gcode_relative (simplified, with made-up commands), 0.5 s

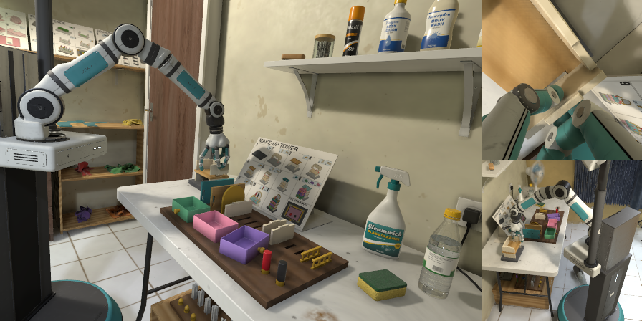R 620 336 868, 16 11 -98, 59 -81 1, 7, tips 0 -11 148, -20 7 93, 7 9 148, -6 10 148, -76 -25 147. Base. Camera 730 -898 1153, -1 98 -20, 99 3 10

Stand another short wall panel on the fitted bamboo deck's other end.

G91 G1 X0.6 Y0.7 Z-9.3 A0.0 B0.0 C0.0 S0.0
